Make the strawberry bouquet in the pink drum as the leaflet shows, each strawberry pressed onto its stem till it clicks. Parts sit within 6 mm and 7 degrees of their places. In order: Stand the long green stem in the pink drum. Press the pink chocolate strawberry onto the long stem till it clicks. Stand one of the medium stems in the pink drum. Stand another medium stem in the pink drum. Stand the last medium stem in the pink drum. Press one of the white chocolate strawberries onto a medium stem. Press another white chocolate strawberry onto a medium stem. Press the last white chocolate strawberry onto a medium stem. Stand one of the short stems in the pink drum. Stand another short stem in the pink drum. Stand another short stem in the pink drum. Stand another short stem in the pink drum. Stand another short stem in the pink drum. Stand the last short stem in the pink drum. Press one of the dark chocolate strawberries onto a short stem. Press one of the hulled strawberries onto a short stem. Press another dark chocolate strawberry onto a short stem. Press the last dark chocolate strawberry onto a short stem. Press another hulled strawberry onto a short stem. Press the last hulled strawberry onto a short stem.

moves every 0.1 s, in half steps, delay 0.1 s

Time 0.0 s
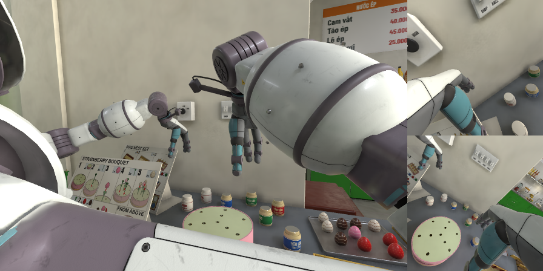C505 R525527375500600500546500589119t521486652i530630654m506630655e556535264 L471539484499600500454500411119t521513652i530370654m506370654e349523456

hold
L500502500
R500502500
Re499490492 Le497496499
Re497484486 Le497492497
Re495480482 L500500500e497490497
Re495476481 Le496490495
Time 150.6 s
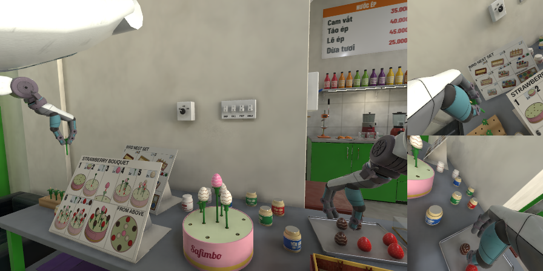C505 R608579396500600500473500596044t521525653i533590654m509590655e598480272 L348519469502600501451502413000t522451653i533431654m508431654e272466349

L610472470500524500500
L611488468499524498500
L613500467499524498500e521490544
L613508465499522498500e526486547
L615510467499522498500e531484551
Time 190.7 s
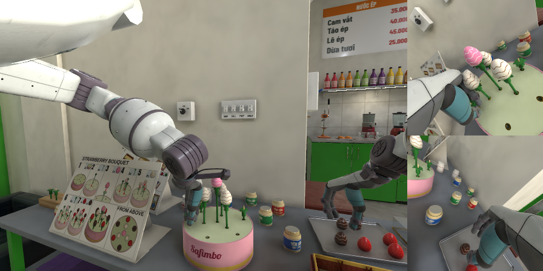C505 R608579396500600500473500596044t521525653i533590654m509590655e598480272 L487575396489599506500506400002t522455652i534436654m509428654e402475417

L500464500t500512501i501484501m500487500
L500454500t500511501i499482500m500488500e492470502
L500438500i499490501m500494501e490458503
L500420500t500502500i499496500m500499500e488448503
L500396500498498501500e484436503
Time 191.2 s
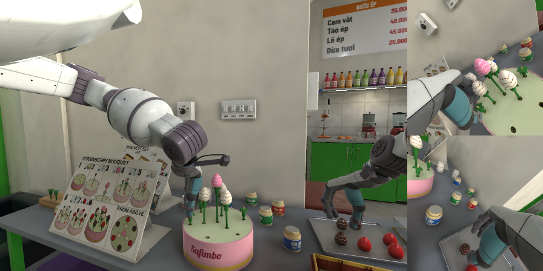C505 R608579396500600500473500596044t521525653i533590654m509590655e597479273 L487564396489599506500506400031t522467653i534416654m509415654e400468417

L498376501498496501500i500501500m500501500e477426500
L492362507500496500500e468420499
L478362511499494498500e453420497
L449380525498492499500e422432497
L420398542498494499500e391432492
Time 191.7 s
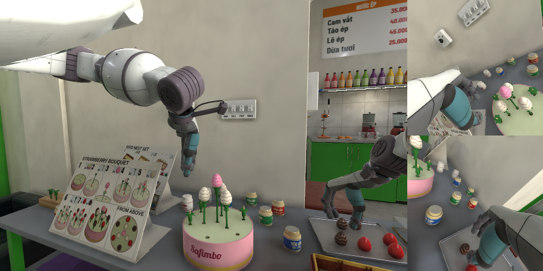C505 R608579396500600500473500596044t521525653i533590654m509590655e597480273 L485533397490599505503506400031t522467653i533416655m509416654e392450417

L391436556498494501500e368428484
L377466563499492498500e354450478
L369488565499492498500e345488474
L367502565499492498500e341510467
L369508567500492500500e343520460
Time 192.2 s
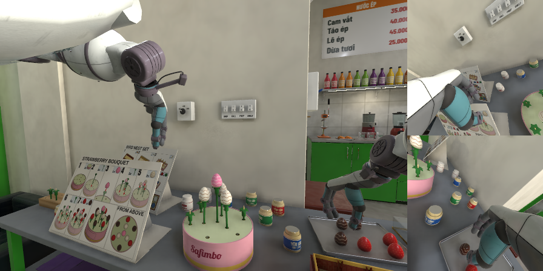C505 R608579396500600500473500596044t521525653i533590654m509590655e597479273 L458517411492600504510505401031t522467653i533416655m509416654e357437413

L369506567500492500500e348526448
L369510565500494500500e351530439
L369508567499494498500e357538429
L369510565499492498500e370552425
L367510565501492498500e378548417
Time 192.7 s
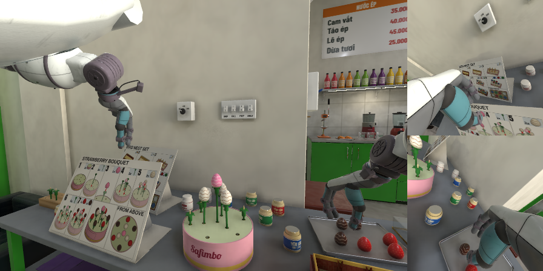C505 R608579396500600500473500596044t521525653i533590654m509590655e598480273 L423519428493600502516503401031t522467653i533416655m509416654e317444398

L367510565501492498500
L369508565499492498500
L369510565500492500500
L369510565502494499500
L369510567501494498500e438528422
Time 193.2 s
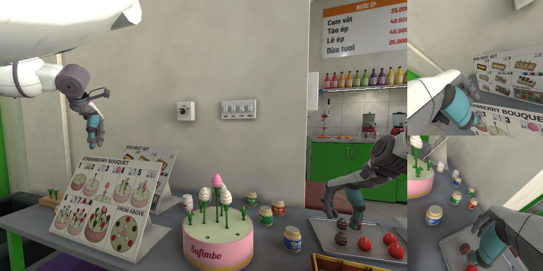C505 R608579396500600500473500596044t521525653i533590654m509590655e598479272 L389522446495600501523502403031t522467653i533416655m509416654e290456376

L369510565501492498500
L369508565501492498500
L369512565501492498500
L369510567502494499500
L371514566502494499500
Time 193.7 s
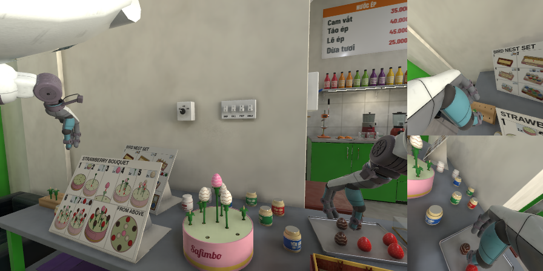C505 R608579396500600500473500596044t521525653i533590654m509590655e597479273 L354525463498600500529501404031t522467653i533416655m509416654e277464358

L375524563501492498500
L380540562501492498500
L393564556502492499500
L411586546502494499500
L442606531502494499500
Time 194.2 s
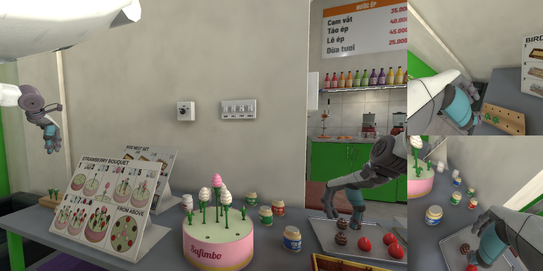C505 R608579396500600500473500596044t521525653i533590654m509590655e597479273 L322534479499600499535500406031t522467653i533416655m509416654e274466353

L470616517501494498500
L492616507502494499500
L503604503e515500531
L506582500e517498529
L507560502502500499500
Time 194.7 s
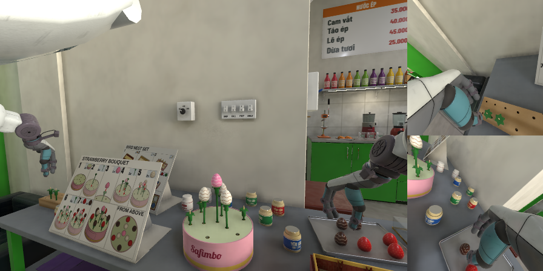C505 R608579396500600500474500596044t521525653i533590654m509590655e598479272 L312562483500600499539499408031t522467653i533416655m509416654e277468359

L504534499
hold
L502500499
hold
L500504500
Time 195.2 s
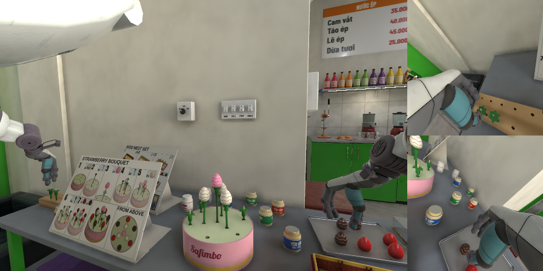C505 R608579396500600500473500596044t521525653i533590654m509590655e598479272 L313570483500600500539500408031t522467653i533416655m509416654e279468362

L500518500
L500532500
L498546501
L498552501t500499500i500502500m500502500
L500546500t500496500i500505500m500505500
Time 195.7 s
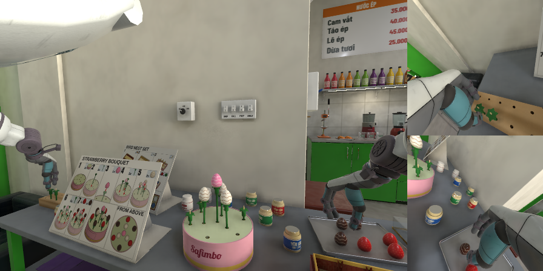C505 R608579396500600500473500596044t521525653i533590654m509590655e598479272 L313576483500600500539500408031t522467653i533416655m509416654e281468364

L502534499
L499520498t499496500i500505500m500505500
L500510500t499497500i500505500m500505500
L500504500t500497500i500505500m500505500
Lt500497500i500505500m500505500
